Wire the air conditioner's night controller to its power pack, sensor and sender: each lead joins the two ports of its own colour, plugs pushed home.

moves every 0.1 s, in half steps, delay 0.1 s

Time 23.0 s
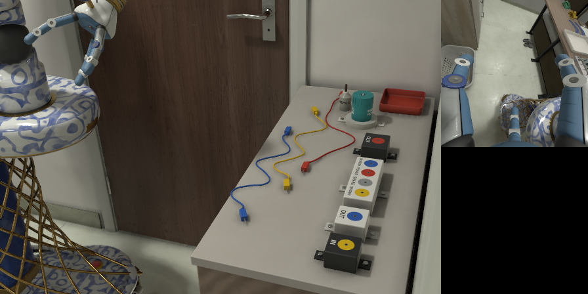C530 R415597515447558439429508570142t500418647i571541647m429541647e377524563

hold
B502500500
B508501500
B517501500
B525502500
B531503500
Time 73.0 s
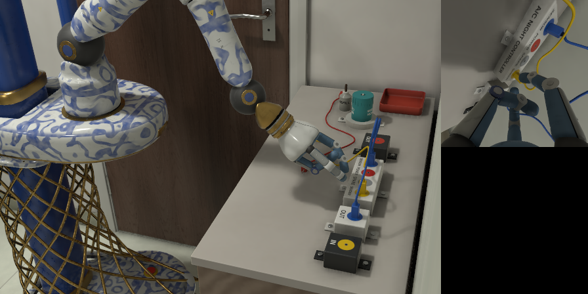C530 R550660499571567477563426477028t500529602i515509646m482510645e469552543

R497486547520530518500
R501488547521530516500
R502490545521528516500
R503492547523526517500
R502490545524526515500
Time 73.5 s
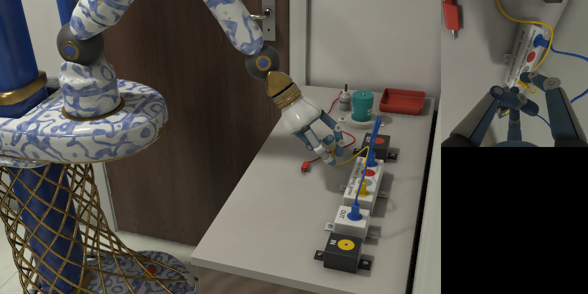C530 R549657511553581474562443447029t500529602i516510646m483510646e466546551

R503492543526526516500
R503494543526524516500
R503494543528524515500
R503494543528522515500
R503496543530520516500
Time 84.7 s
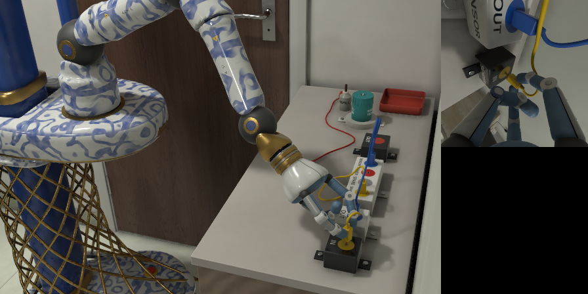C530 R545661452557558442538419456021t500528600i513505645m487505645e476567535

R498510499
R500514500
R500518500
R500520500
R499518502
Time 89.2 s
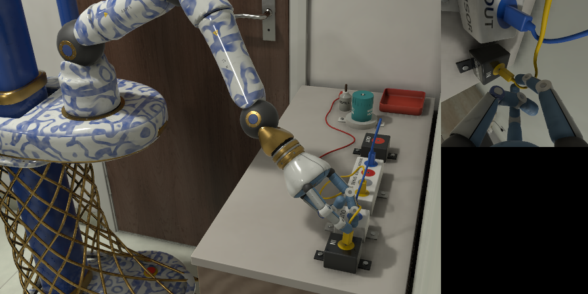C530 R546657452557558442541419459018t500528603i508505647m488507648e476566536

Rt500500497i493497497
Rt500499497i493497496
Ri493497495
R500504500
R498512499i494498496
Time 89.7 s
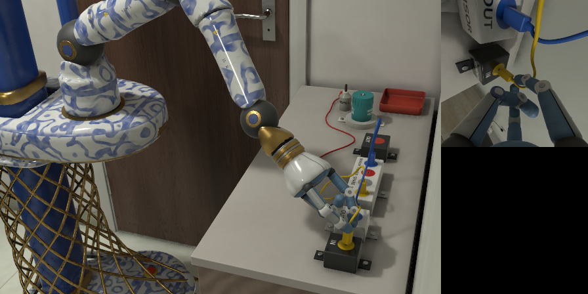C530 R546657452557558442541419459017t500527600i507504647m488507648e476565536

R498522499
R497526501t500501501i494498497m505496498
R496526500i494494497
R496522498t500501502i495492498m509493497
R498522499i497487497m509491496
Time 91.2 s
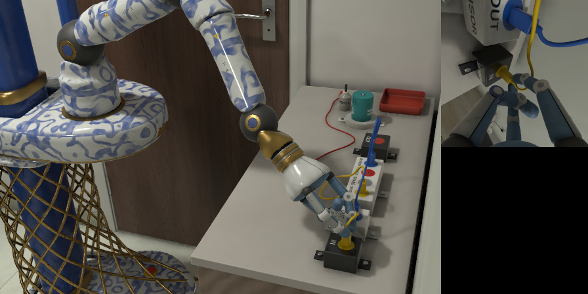C530 R546659451557558442541419459014t500527599i508501647m489502648e476567536

Rt500500498i498510498m508495496
Ri497506499
Ri500498500
Ri502494502
Ri502494501
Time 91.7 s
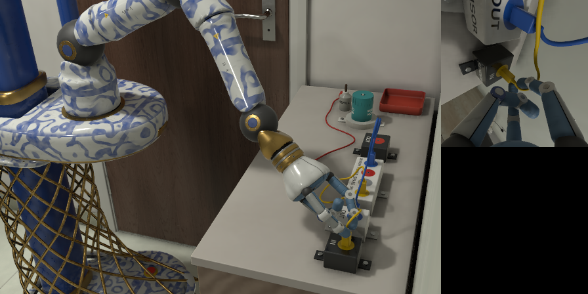C530 R546659451557559442541419459017t500528599i505511645m491502648e476567536

Rt500500501i502492501
R499502502i501490500
R499510502t500500502i500489500
R499516502t500500502i498492498
R499524502i495494497
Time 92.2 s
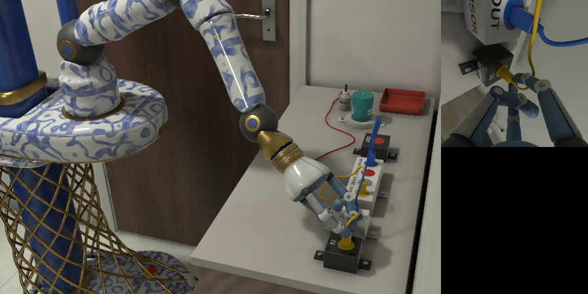C530 R546659451557558442541419459015t500528600i509502648m491503648e476567536

R500528500t500500498i494495495
R500530500
R501532498
Ri498495498
R503526499i497491497
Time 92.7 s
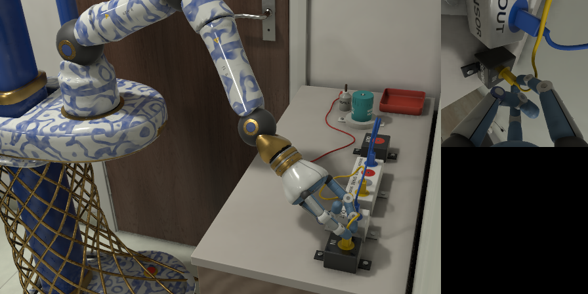C530 R545661451558557442540418460019t500528599i508508648m490508649e477569536

R503516499t500500501i495486495
R503506499i495484495
R503500499t500500502
R502496501t500500502i495485495
hold
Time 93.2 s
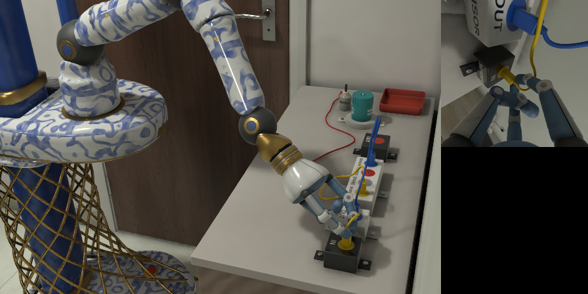C530 R545660451558558442541418459016t500528600i509504647m491505648e477568536

R499502502
hold
hold
Rt500500498i506504500m494504500
hold
Rt500500499i506503500m494503500
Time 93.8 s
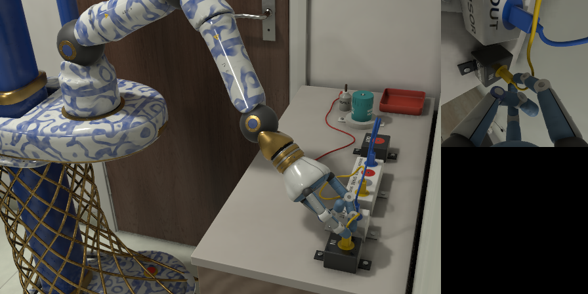C530 R546659451557558442541419459016t500528601i509501647m490502648e476567535

Rt500500501i507502499m493503500
Ri508502500m497501500
Rt500500502i505504501m499502500
Rt500500502i502504501m501502499
Rm501503499
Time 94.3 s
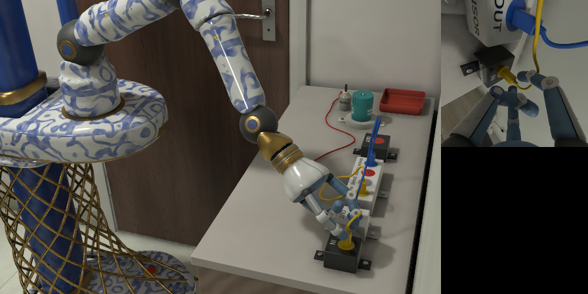C530 R545660451557559443541419459027t500528601i517506646m483507648e476567535

Ri500503501
hold
hold
R497498503
R485488519499498502500
R473476541499494506500
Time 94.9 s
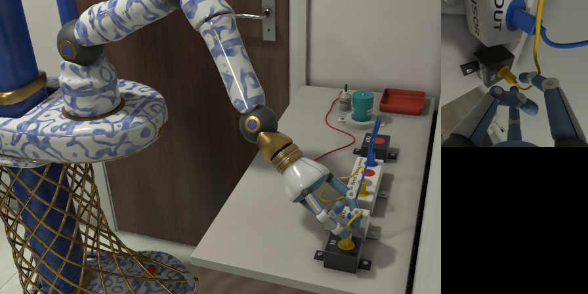C530 R545660452557559442541419459027t500528603i515509646m483509647e476567536

R468476556497488516500
R473480560496482524500
R482486560495476531500
R490490557494476532500
R495494555494476532500
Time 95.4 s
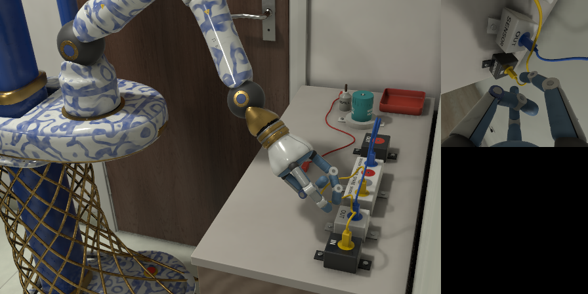C530 R539655466555566448559426468028t500528603i516509647m483509647e472555543

R498498554495476531500
R499498550495476531500
R503498547495476531500
R504498546495476531500
R502498545495476531500
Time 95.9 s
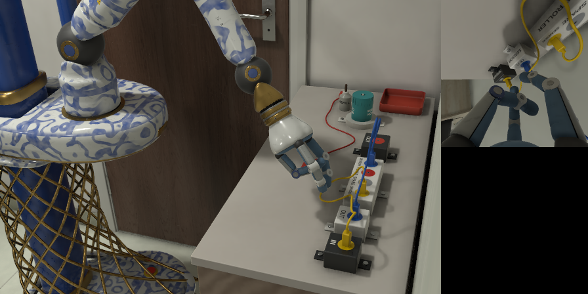C530 R538654480545577455583445488028t500528602i516509647m483509647e467548547

R503498543495476531500
R505498544495476531500
R505498544495478531500
R505498544495478531500
R505498542493476530500
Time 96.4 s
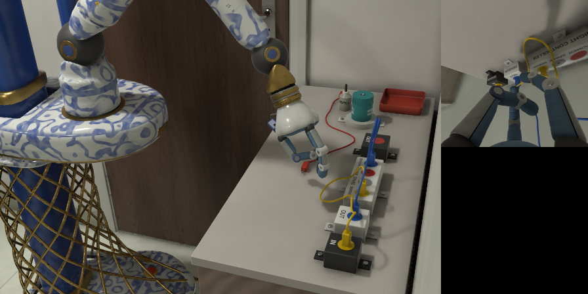C530 R538654492531586459595471511028t500528603i516509647m483509647e465546546

R504500541495476531500
R505500544495476531500e510510498
R505500544495476531500
R505500544493478530500
R506500544493478530500
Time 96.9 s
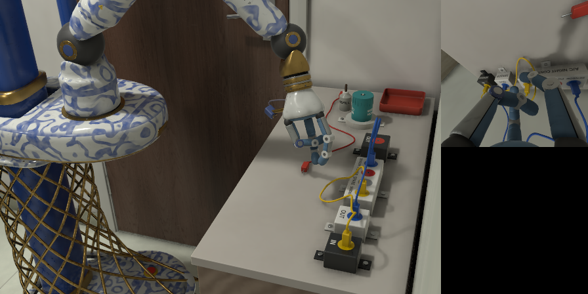C530 R539654504515590460594499534028t500528603i516509647m483509647e467548547

R506500544495476531500
R506502544495476531500
R506502546493476530500
R507502549493476530500
R507502549495478531500
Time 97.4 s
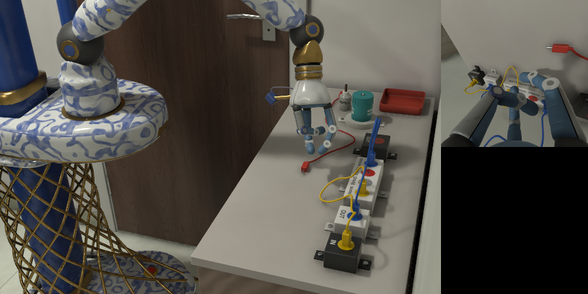C530 R540654516499590456580527553028t500528602i516509647m483509647e473553552

R507504549495478531500
R507508553493476530500
R506510555493476530500
R505514557493476530500
R506522555493478530500
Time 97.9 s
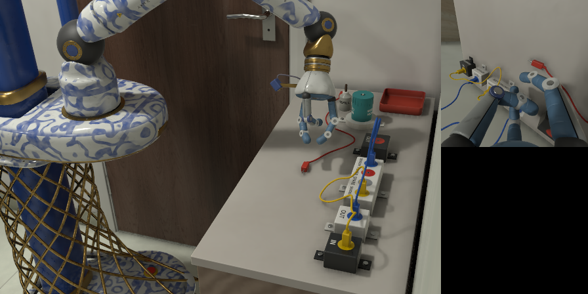C530 R541655530485585449556550567028t500528602i516509647m483509647e480561559

R504536546494478528500
R500546533496482524500
R498546514498488514500
R496540500
R497522497500498500500
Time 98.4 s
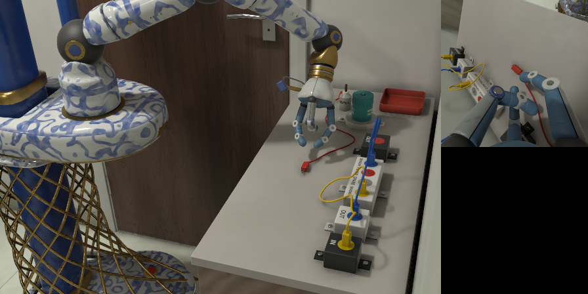C530 R541665540476578442530563572028t500528603i516509647m483509647e487574567

R499506497
R500500500500500500500
hold
hold
hold
hold
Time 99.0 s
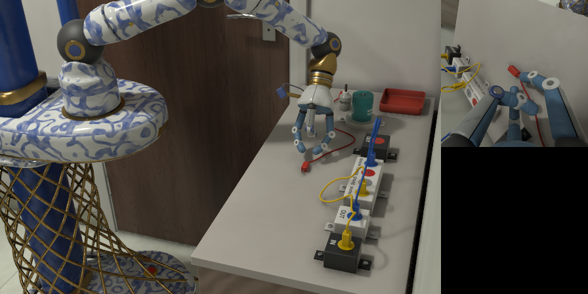C530 R541668540476578441529563572028t500528603i516509647m483509647e488575567

hold
R489508480502498501500
R482518461503498499500
R486522467503498499500
R494522484
R498518495
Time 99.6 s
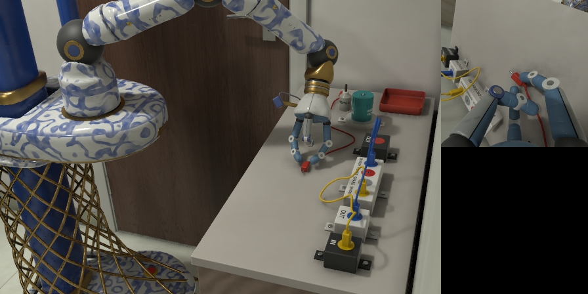C530 R538671534477578442529562573028t500528603i516509647m483509647e487574563

R499510497
hold
R500502500
hold
hold
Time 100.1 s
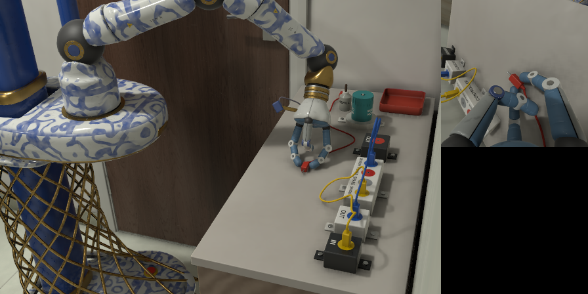C530 R538674533477578442528562573028t500528602i516509647m483509647e488576563

Ri501500500
hold
hold
Ri488494495m511494496
Ri487493493m513493493
Ri487493493m513493493
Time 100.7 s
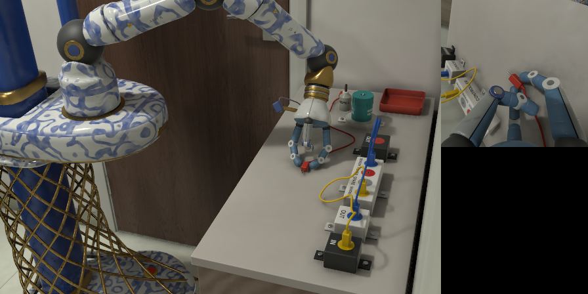C530 R538674533477578442528562573025t500528602i515508646m485508646e488576563

Ri487495493m514495493
Ri486496493m515498493
Ri486497493m516500493
Rt500500498i486498493
Rt500499497
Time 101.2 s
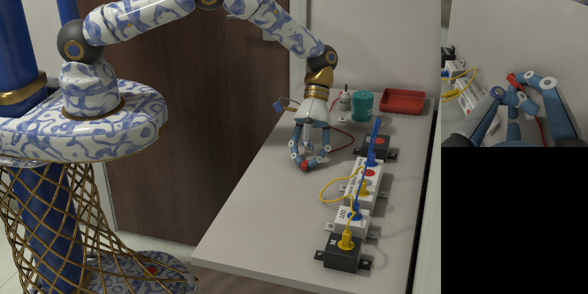C530 R538674533477578442528562573020t500528603i513503644m488503644e488576563

Rm515499492
hold
hold
hold
R489474500
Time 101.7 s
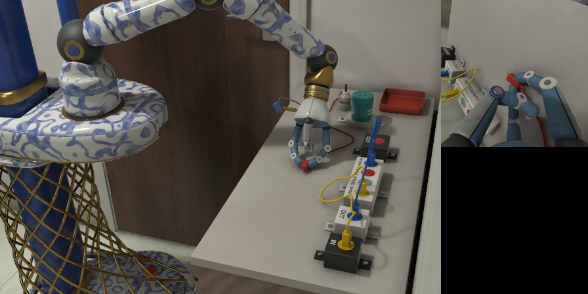C530 R538674533477578442528562573019t500527600i513503644m488504644e488576563

R477450498502504496500
R456450496504514486500
R440468493507522479500
R433480492508526477500e452426476
R433490492507528475500e453436479
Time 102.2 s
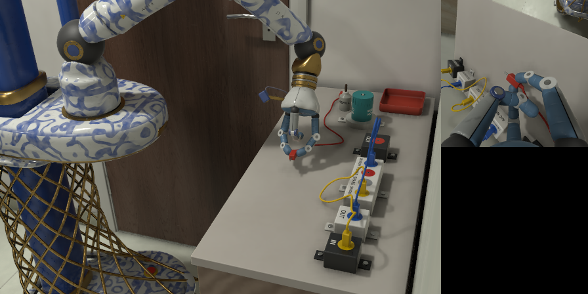C530 R530665533480582446540557572019t500527600i513503644m488504644e481561561

R437498489508528473500
R438500487510526474500
R439502486510524474500
R440502482508524473500
R444502477508524473500
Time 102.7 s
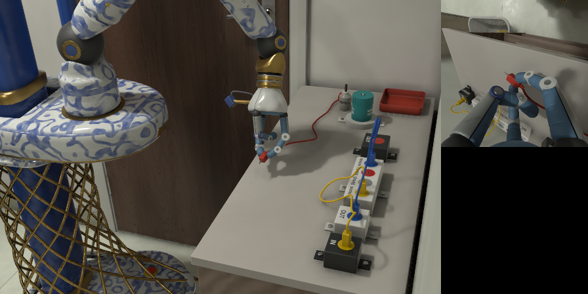C530 R513664530490590457569538562019t500527600i513503644m488504644e468545557

R446500474509524471500
R454494466509522471500
R462488459509520471500
R475482454509520469500
R492476450508520468500
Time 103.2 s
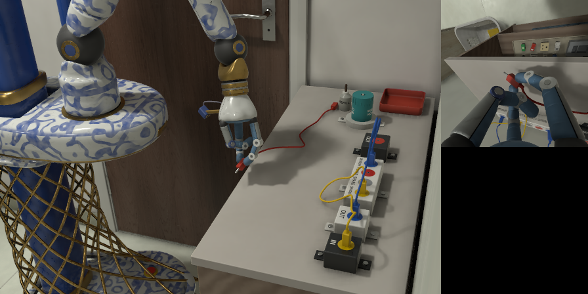C530 R500664522507593464588512547019t500527600i513502644m488505644e456536556

R507474450508518468500
R521474453508518468500
R532472457508516467500
R541472462510514467500
R550474466511512466500
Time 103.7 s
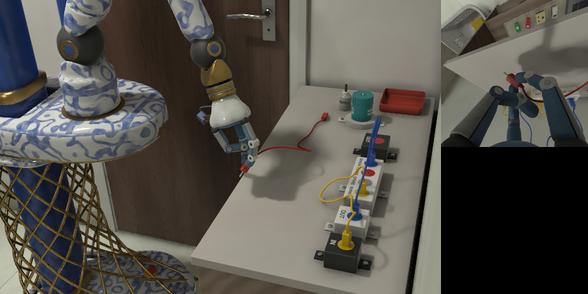C530 R504657509529591469593481530019t500527600i513502644m488505644e449532554

R557476471511512466500
R566478479512510464500
R575482483514506465500
R584486489517502466500
R590490499519500467500
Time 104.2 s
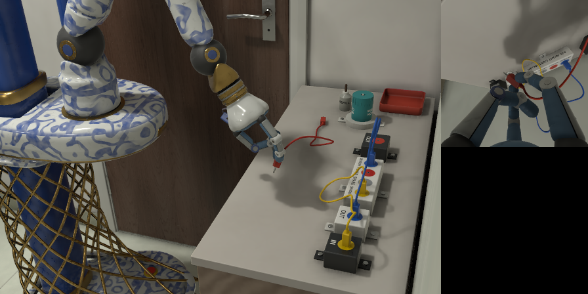C530 R521651503554581475584449517019t500527600i513502644m488505644e451534549

R598494507521498468500e534536467
R604500512523494469500
R606506517525492474500
R604512518525490478500
R594518520521490483500
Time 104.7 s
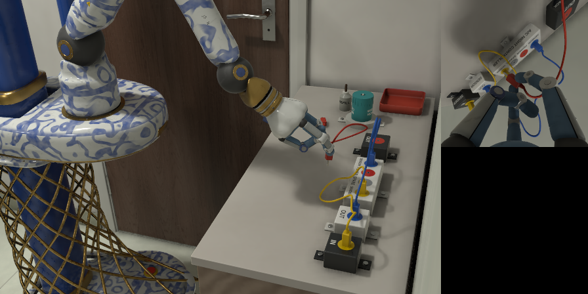C530 R548649505574567492567426505019t500527600i513502644m488505644e459544538

R582526517518490488500
R560528514511494494500
R537526510506496496500
R518514508
hold
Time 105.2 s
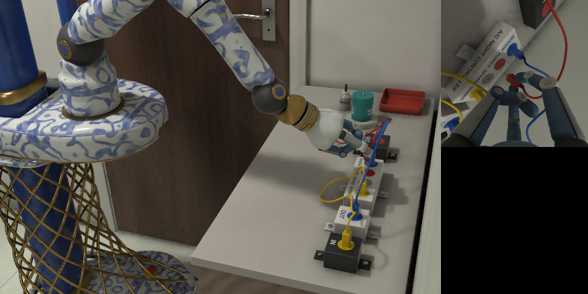C530 R567655509580560506560420499019t500527600i513502644m488505644e467558529

hold
hold
hold
hold
hold
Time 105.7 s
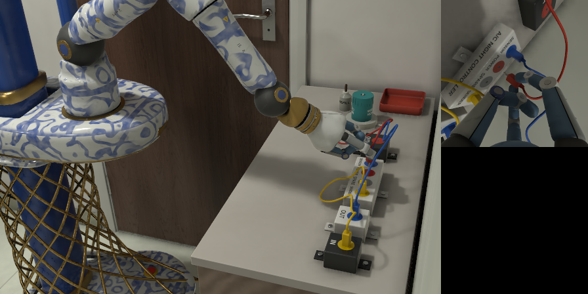C530 R568656510580560507560420499019t500527600i513502644m488505644e467559529

hold
R500502500
R498508499507500499500
R496514498513500499500
R498514499
R500510500504500500500
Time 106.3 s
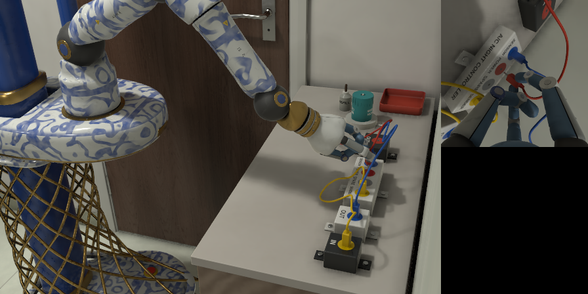C530 R568658510580559510560420495019t500527600i513502644m488505644e467561527

R499506502
R500506500
R500504500
R500504500
hold
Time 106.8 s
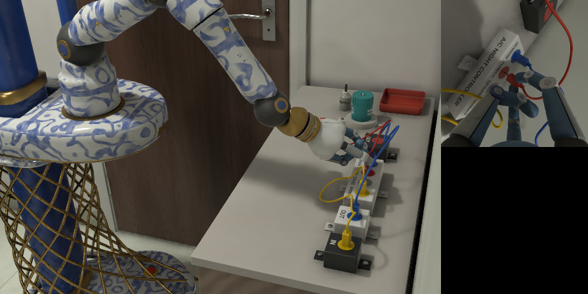C530 R568660510580559511560420493019t500527600i513502644m488505644e468563526

hold
hold
hold
R500504500
R500510500501500503500
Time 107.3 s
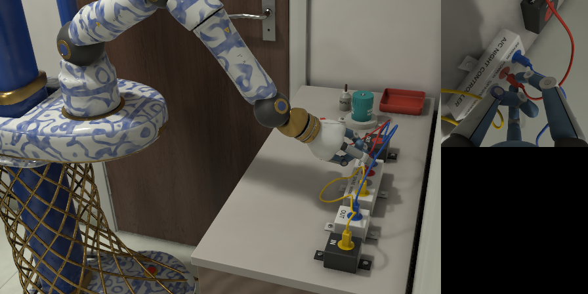C530 R568660510580559511560420493019t500527600i513502644m488505644e468563526

R500514500
R498516499
R498516499
R500518500
R500518500
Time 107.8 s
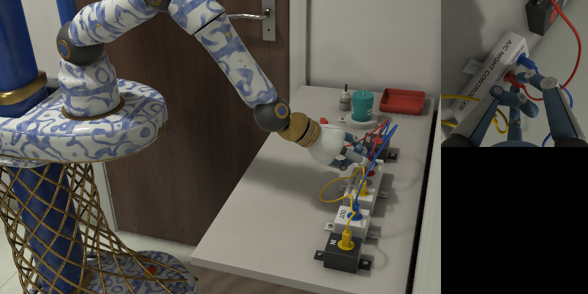C530 R567663510580559511560421493020t500527600i513504644m489507644e469565525

R500516500
R500514500
R500514500
hold
hold
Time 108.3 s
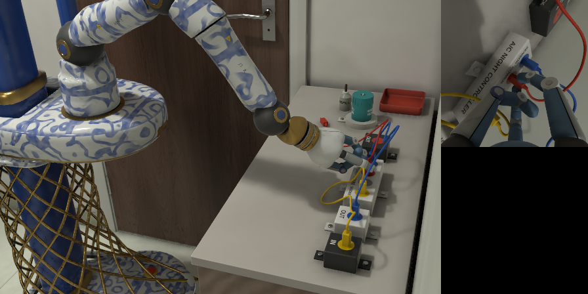C530 R567665509580559511560420493021t500527600i514505645m490511644e469566525

R502512501
hold
hold
Rt500501501i503502499m497502499
Ri506503499m494503499
Rt500501502i506503499m494503499
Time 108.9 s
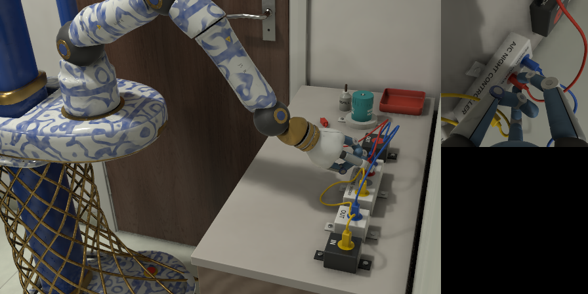C530 R567665509580559511560420493023t500527600i514506645m490511644e469566525

Ri507504500m494503499
Ri501502501m496500501
Rt500499498i498501502m499497502
Ri495499502m502495502
Ri497499502m502496502
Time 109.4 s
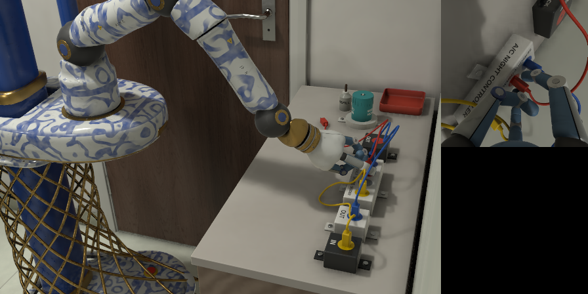C530 R567666510579560511561421493032t500528601i520510645m483514643e470567525

Ri498500501m500498502
Rm499499502
hold
Rt500501501
R496498500t500501502
R477486503500502500500t500501502
R460474506502506501500t500500502
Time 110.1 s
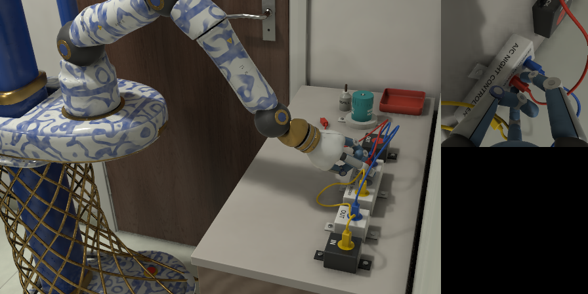C530 R567666510579560511561421493029t500528601i517510646m483510647e469567525

R457470518507518503500t500500501
R465474528511528505500
R478480540515532507500
R487484544517534506500
R493488545517534506500
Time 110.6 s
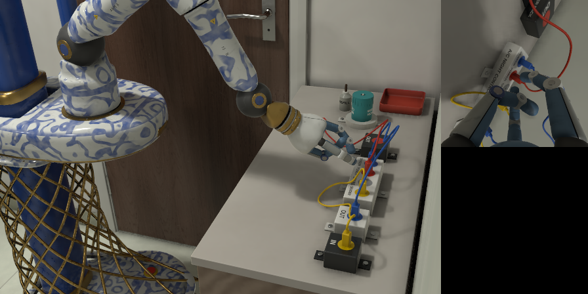C530 R558660515579562501560424476029t500528603i517510646m483510647e465554532

R499490546519532506500
R502490545521530507500
R502492545521530507500
R502494545523530508500
R505494544525528507500
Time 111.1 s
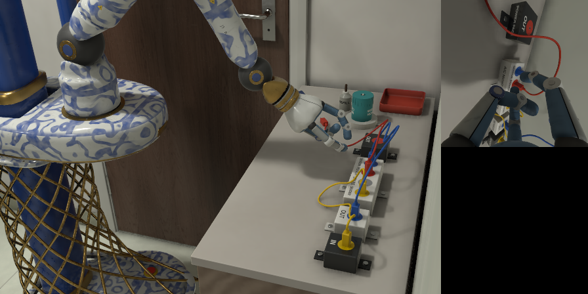C530 R557657527573567490552434446029t500528602i517510646m483510647e467548547

R505492542525526507500
R504494541526524510500
R505494542528522510500
R504494539530520511500
R504494539530518511500
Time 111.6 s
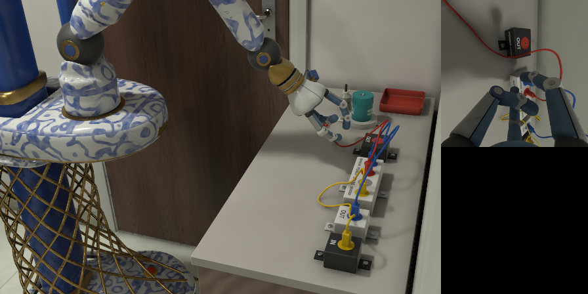C530 R558656538565576490541455420029t500528602i517510646m483510647e466545553

R504496539530518511500
R504496539532516512500
R504496539533512515500
R503496537534510517500
R503498537534508517500
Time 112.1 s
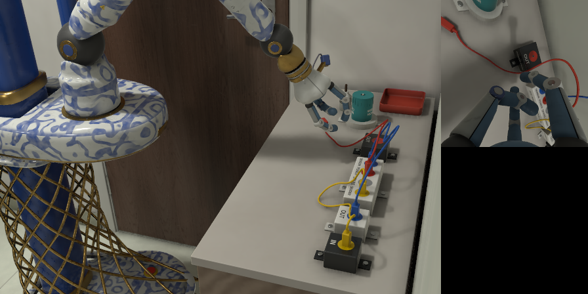C530 R558655549554584504530485406029t500528603i517510646m483510647e466546548

R505500537533506519500
R505500537530504520500
R505502537530502522500e516534470
R503502537531500523500e519540471
R506504536531498525500e526544481
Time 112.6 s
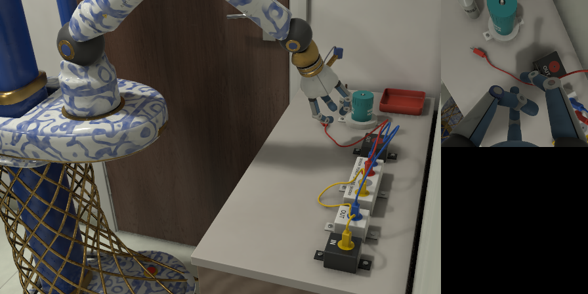C530 R559655561539588526524518405029t500528602i517510646m483510647e468552540

R505506537528498526500e534550489
R505510537525498527500e536556494
R505516537524496529500
R505522537524494530500
R506528536522494530500
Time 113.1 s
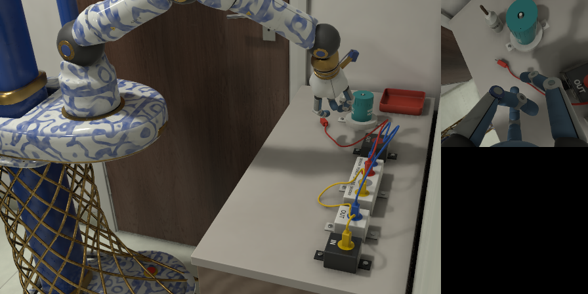C530 R560657571516586549518547413029t500528602i517510646m483510647e477567538

R506532531518494528500
R502536525515494524500
R500536520509496515500
R500530515504498506500
R499516508
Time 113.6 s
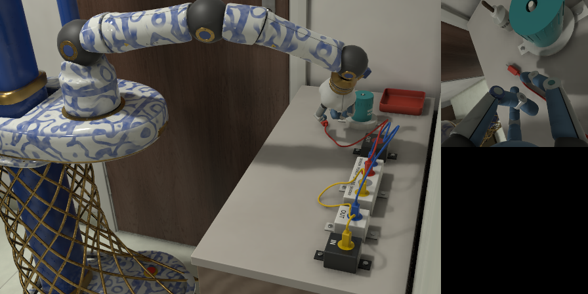C530 R560666579494578562509562422029t500528602i517510646m483510647e488589543

R499506502
hold
hold
hold
hold
